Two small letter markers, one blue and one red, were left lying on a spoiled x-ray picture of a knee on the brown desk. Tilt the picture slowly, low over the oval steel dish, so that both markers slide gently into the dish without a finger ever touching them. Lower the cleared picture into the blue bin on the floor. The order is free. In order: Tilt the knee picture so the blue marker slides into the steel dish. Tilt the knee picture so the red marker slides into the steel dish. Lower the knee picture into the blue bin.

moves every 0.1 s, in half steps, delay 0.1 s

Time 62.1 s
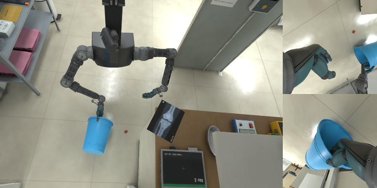C564 R452916361498484401500599484000t515541624i522553625m504555625r487556620e382857434 L565898428401510491490401505039t515481624i521427626m504427625r488426622e617818510

R499502532480500500500
R500502530480500500500
R500504530480502500500
R500506533480502500500
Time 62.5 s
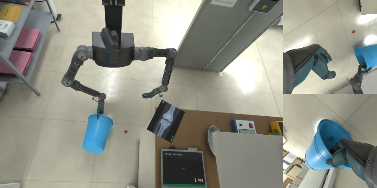C564 R452917368498473404499596473000t515541624i522553625m504555625r487555620e384859437 L565898428401510491490401505039t515481624i521427626m504427625r488426622e617818510

R502506531480500500500e511512508
R499506532482500501500
R500506530482500501500
R500508530480500500500
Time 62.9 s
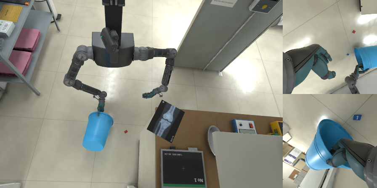C564 R453918375498462407499593462000t515541624i522553625m504555625r487555620e386862440 L565898428401510491490401505039t515481624i521427626m504427625r488426622e617818510

R501510528480500500500i497480490m501493497r501497499
R500510527482500501500
R500508523484500501500
R498506519484500501500
